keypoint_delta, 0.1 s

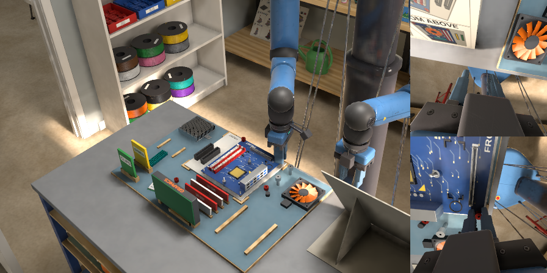R 146 1043 1164, 0 100 0, 47 0 88, 13. L 326 1004 1010, 0 100 1, -71 0 70, 38. Base. Camera 1088, -6 63 78, 100 9 0

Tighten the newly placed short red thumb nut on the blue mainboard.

R501500500500500515497501485 L500500500 B500500500
